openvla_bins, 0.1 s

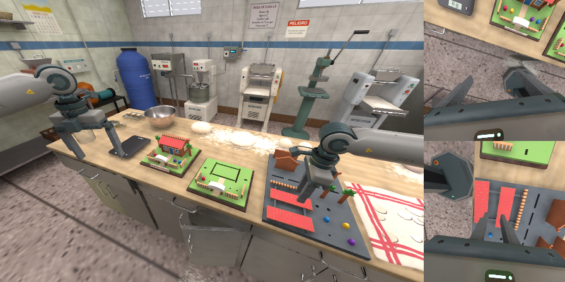R 335 203 534, -1 82 58, 37 -53 76, 34. L -410 50 521, 0 82 57, 100 -5 7, 128. Base. Camera 594, 0 -82 -58

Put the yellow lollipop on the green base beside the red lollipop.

146 136 125 128 128 128 69 128 128 128 128 128 128 255 128 128 128
